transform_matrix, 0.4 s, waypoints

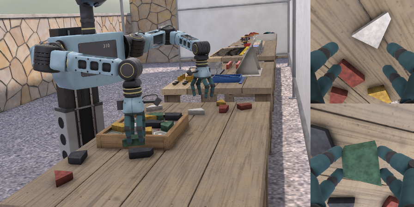R 593 -194 102, 1 0 -100, 70 -72 1, 43, tips 19 -33 131, 19 26 131, -19 33 131, -19 -35 131. L 309 445 101, -1 -1 -100, -99 11 1, 64, tips 19 40 131, 19 -40 131, -19 -40 131, -19 40 131. Base. Camera 1558 -927 464, -74 63 -21, 66 75 -7
right matrix: 0.716 0.699 0.007 0.593 0.699 -0.716 -0.003 -0.194 0.003 0.007 -1.000 0.102; gripper: 0.043; thumb: 0.019 -0.033 0.131; index: 0.019 0.026 0.131; middle: -0.019 0.033 0.131; ring: -0.019 -0.035 0.131
left matrix: -0.110 -0.994 -0.007 0.309 -0.994 0.110 -0.009 0.445 0.009 0.006 -1.000 0.101; gripper: 0.064; thumb: 0.019 0.040 0.131; index: 0.019 -0.040 0.131; middle: -0.019 -0.040 0.131; ring: -0.019 0.040 0.131
base: 0.000 0.000 0.000

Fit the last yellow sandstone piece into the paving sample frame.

right matrix: 0.984 0.180 0.004 0.521 0.180 -0.984 -0.001 -0.173 0.004 0.002 -1.000 0.113; gripper: 0.029; thumb: 0.019 -0.027 0.130; index: 0.019 0.017 0.128; middle: -0.019 0.024 0.129; ring: -0.019 -0.025 0.129
left matrix: 0.295 -0.956 -0.008 0.281 -0.956 -0.295 -0.003 0.558 0.000 0.008 -1.000 0.095; gripper: 0.065; thumb: 0.019 0.041 0.132; index: 0.019 -0.041 0.131
